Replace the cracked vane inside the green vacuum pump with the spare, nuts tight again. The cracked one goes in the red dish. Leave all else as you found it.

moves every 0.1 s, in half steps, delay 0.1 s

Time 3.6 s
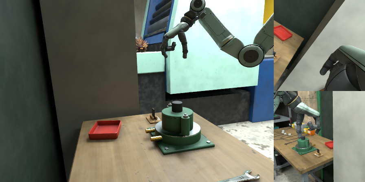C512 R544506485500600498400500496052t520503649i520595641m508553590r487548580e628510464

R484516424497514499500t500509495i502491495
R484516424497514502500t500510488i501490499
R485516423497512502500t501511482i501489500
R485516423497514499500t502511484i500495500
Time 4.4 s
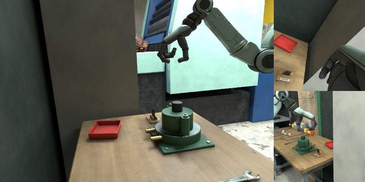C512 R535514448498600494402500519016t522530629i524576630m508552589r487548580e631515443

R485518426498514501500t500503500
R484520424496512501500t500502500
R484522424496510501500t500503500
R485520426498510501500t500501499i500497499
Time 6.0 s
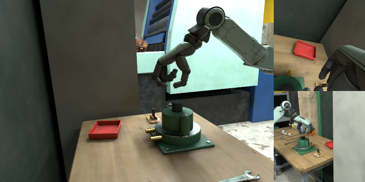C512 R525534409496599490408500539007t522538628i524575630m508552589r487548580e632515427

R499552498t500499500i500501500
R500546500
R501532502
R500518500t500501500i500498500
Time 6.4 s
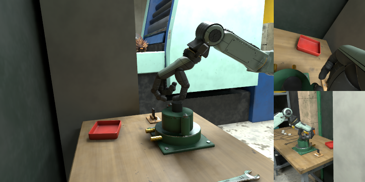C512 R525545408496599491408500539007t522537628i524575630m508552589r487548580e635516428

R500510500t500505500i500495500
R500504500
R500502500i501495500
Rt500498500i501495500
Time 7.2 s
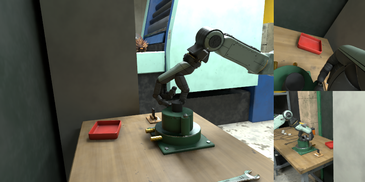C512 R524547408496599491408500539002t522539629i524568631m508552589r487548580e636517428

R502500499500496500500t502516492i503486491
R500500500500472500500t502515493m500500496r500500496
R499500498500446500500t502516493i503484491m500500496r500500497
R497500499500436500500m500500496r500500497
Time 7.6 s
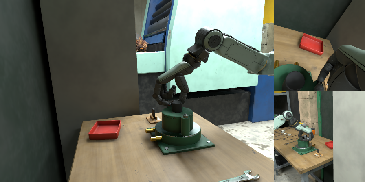C512 R524547408497599490405500530000t522541628i524568631m508552585r487548575e636517429

R497500499500434500500m500500496r500500497
R498502497500434500500m500500496r500501497
R498502497500434500500
R498502497499432498500t502515492m500500497r500501497
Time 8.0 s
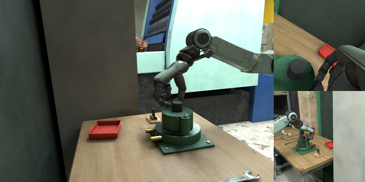C512 R524547408502600490402500480000t522542629i527567631m508553580r487549571e633516434

R501502497499430498500
R501502497500430500500m500501498r499501498
R499502496500428500500
R501502497500424500500m500501499r500502499
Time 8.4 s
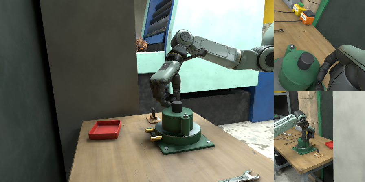C512 R524547408507599493431500428000t522542629i527567631m508553577r486550568e619508439

R501502497500430500500t502513494i500487492r500501499
R502502499500482500500t501505498i500495497
R501500502502544499500t500499500i501500500r500499501
R502500503502572499500i502501500m500499501r500499501
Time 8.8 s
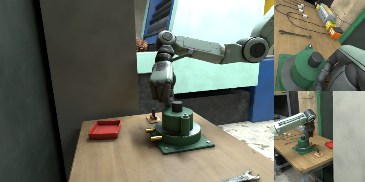C512 R524547407509599495453500412001t522541629i525568631m508554576r486551567e615506439

R502500503500576500500t500499500
R501500502499576503500t500499500i500501500
R499500503501572502500t500497500i500502500
R501500502501570502500t501493500i500508499m500500503r500499503
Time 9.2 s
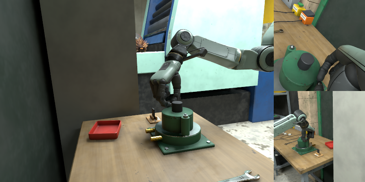C512 R524547407506599491417500444002t522540629i527569632m508553577r486550568e626513437

R501500502501568502500t500495500i499509499m500500507r500499506
R501500502501566502500t500498500i498505499m500500507r500498507
R501498502501566502500t500502500i498500500m500500507r500499507
R503498501501566502500i498498500m500500506r500499505
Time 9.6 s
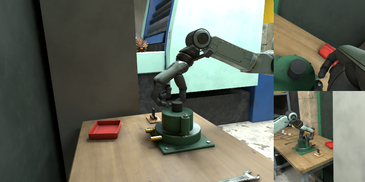C512 R524547408500599489400500500011t522535629i525577631m508553584r486549575e636517432

R503500501503566501500
R502498499503566501500r500500502
R502498499501568502500i500499500m500500501
R502500499500570500500t500503500i501495500m500500501
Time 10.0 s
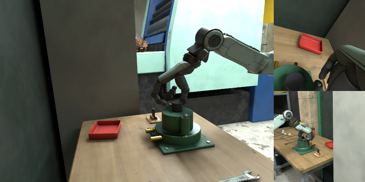C512 R525547408495599490413500549008t522537629i524576631m508553589r486548579e634516426

R502498499502574499500t500504500
R502498499502564499500i501495500
R501498497502534499500i500495500
R500498500t500498500i500495500
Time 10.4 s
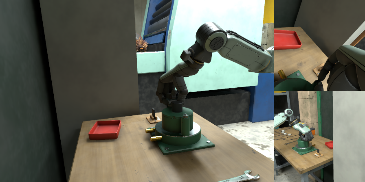C512 R525547408491599494446500584002t522540629i525570631m508552589r486548580e628511420

Rt500498500i499500500
Rt500504498i501496497m500500499r500500499
R500500500500488500500t501510495i502491494m500499496r500500497
R499502498500458500500t501513495i502489494r500500496
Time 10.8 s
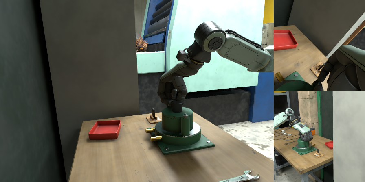C512 R525547408491599494447500585002t522540628i525568630m508552589r486548579e627511420

R497502499500434500500t501510496i502490495m500500496
R498502501500428500500t501509497i502491496m500500496r500500497
R498502501500430500500t501508497m500500496r500500497
R497502499500432500500i501492496m500500496r500500497
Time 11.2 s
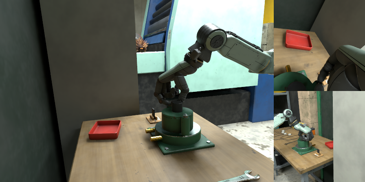C512 R525547408495599491417500555000t523541628i525568631m508552584r486548575e633515426

R497502499498434501500t501507497m500500496r500501497
R499502498498434501500m500500496r500501497
R499502498498434501500m500500497r500501497
R499502498500434500500
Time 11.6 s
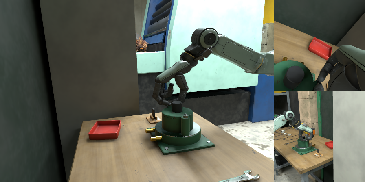C512 R524547408500599490400500501000t523541628i525568631m508552578r486549571e635517433

R499502498500434500500m500501498r500501498
R499502498498434501500
R499502498498432501500t500507497m500502499r500502498
R499502498500428500500i501493496m500501499
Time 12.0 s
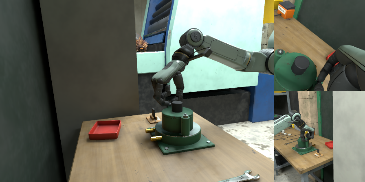C512 R524547408504599491409500458000t523541628i525568631m508553576r486550569e629514436

R499504498502426499500
R501504497499426498500
R501502497499426498500t500506498i501493497
R500502500500470500500t501503499i501497499
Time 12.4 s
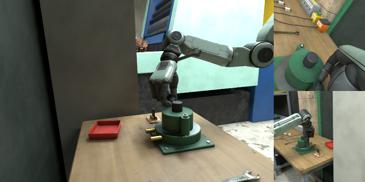C512 R524547407508599494446500416001t522541628i524568631m508554575r486552567e616506439

R499502503500534500500t501500500i500499500
R502504503500570500500t500499500i500501500
R502504503500578500500i500502500
R502502503500576500500t500498500i500502500
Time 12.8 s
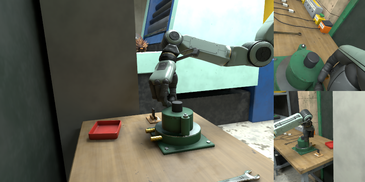C512 R524547407508599493438500422001t523541628i524568631m508554575r486552567e618508439

R501500502500572500500t500497500i500502500
R501500502501570502500t500496500i499504500
R501500502501568502500t500497500i499504499
R501498502501568502500t500499500i499504499m500499504r500499504
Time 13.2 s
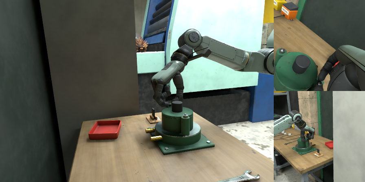C512 R524547408503599490404500472007t522537628i524572631m508554575r486552567e633516435

R501498502501566502500t500501500i500502500m500499507r500499506
R502498499501564502500m500501508r500499506
R502500499502566499500m500500507r500499506
R502500499502568499500m500500507r500499506
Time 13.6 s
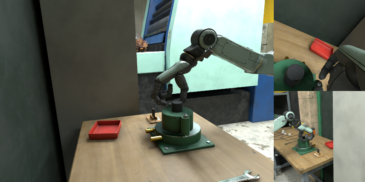C512 R525547408498599489401500516008t522537628i524575630m508553582r486550573e636517431

R502500499503568501500i500499500m500499506r500498506
R502498499503570501500t500503500i500496500
R502498499500572500500t500504500i501495500
R502498499500566500500i501495500
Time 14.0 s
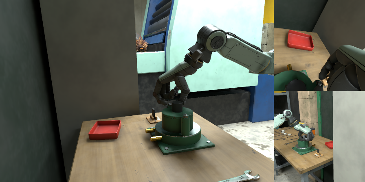C512 R525547408493599492427500569005t522539628i524573631m508553590r486548580e631514423

R502498499502540499500t500498500i501495500
Ri500495500
R498498501502502499500t500499500i500499500
R500500500t500503499i500498498m500500498r500500498
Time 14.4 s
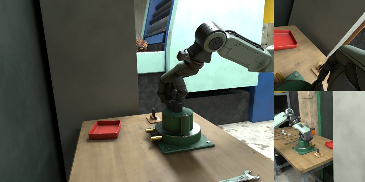C512 R525547408491599494447500585003t522538628i525568631m508553590r486548580e627511420

Rt501506498i501496497m500499496r500500496
Rt501508498i501494497
Rt501505498i501496498m500500496r500500496
R500500500500480500500i501495498m500500496r500500497
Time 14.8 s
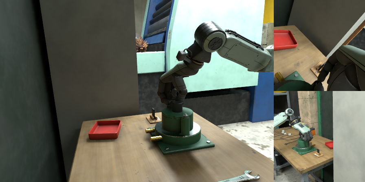C512 R525547408491599495447500585000t523541628i525568630m508552586r486548576e627511420

R498502501500448500500t500506498i501494497m500500496r500500497
R498502501500430500500t500507498i501493497m500500496r500501497
R497502499500428500500t501507497m500500496r500501497
R497502499498432501500
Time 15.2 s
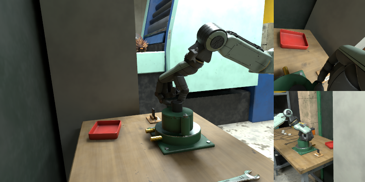C512 R525547408494600492418500557000t522541628i525568631m508552581r486549572e634516426

R498502501498434501500m500500497r500501497
R497502499500434500500
R497502499500434500500m500501498r500501498
R497502499498434501500r500501498
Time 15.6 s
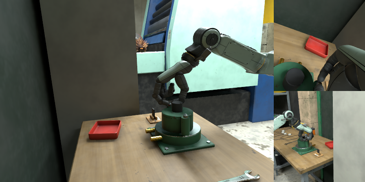C512 R524547408499600490400500510000t522541628i525568631m508552578r486550569e635517432

R499502498498434501500
R499502498500434500500m500501499r500501499
R499502498500434500500
R499502498499430498500
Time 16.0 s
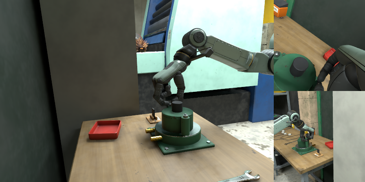C512 R524547408504600491408500460001t522541628i525568631m508554576r486551567e629514436

R499502498499428498500
R499502498500428500500
R501502497500426500500
R501502497500434500500t501505498i501494498
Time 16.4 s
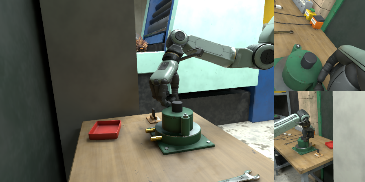C512 R524547407508600494443500418001t522541628i525568630m508554576r486551567e615505439

R500502500499488498500t500502499i500498499
R499502503500548500500t500499500i500501500
R502502503500574500500
R502502503500576500500t500499500i500501500
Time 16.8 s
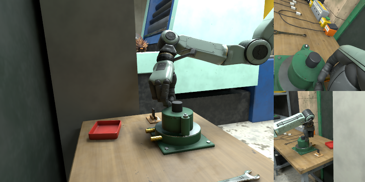C512 R524547407509599494440500420002t522540628i525568631m508554576r486551567e619509439

R502502503501576502500t500498500i500501500
R501500502501572502500t500496500i499503500
R501500502501570502500t500496500i499505499
R501500502501568502500t500498500
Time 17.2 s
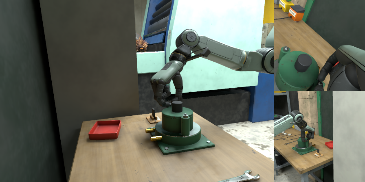C512 R524547408504599490407501464006t522537628i524571631m508554576r486551567e632515435

R501498502501566502500t500500501i500503500m500499505r500498505
R501498502501566502500t500501501m500498509r500499506
R502498499501566502500m500498509r500499506
R502500499500566500500t500501500m500500507r500499507
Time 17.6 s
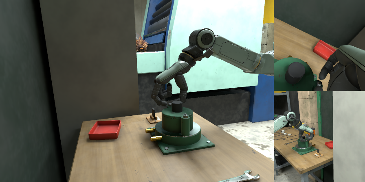C512 R524547408499599489401500514008t522537629i524575630m508552583r486550572e636517431

R502498499500566500500m500501505r500499506
R502498499503568501500t500502500i500499500m500501504r500499505
R502498499503572501500t500505500i500495500
R502498499502574499500
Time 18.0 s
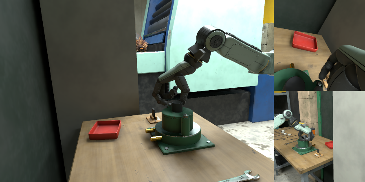C512 R525547408494599491417500556007t522538629i524575630m508553589r486549579e634516426

R502498499502560499500t500499500i500495500
R499498498503530501500i500495500
Ri500495500
R500500500500500500500t500501499i500499499
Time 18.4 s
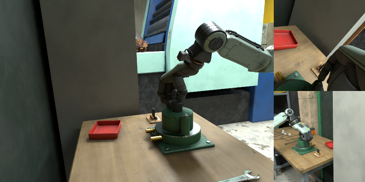C512 R525547408491599495447500584003t522539629i524569631m508553590r486548580e627511420

Rt501505498i501498498m500500498r500500498
R502500499500484500500t501508497i501496497m500499496r500500496
R500500500499454498500i501495497
R498500501499434498500t500507498i501493497m500500496r500500496
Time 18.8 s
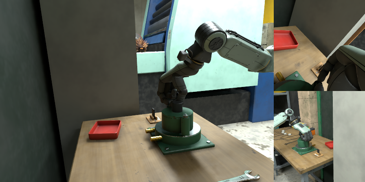C512 R525547408492599494439500579000t523541628i525568630m508552587r486549577e630513422

R498500501500430500500m500500496r500500497
R498500501501430502500m500500496r500500497
R498502501498432501500m500500496r500501497
R498502501498432501500m500500496r500501497
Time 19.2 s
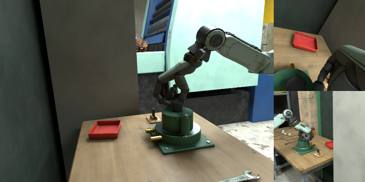C512 R525547408496600491407500537000t522541629i525568631m508552582r486549573e636517429

R498502501500432500500
R497502499500434500500t501507497m500500497r500501497
R497502499498434501500
R497502499498432501500m500501498r500501498
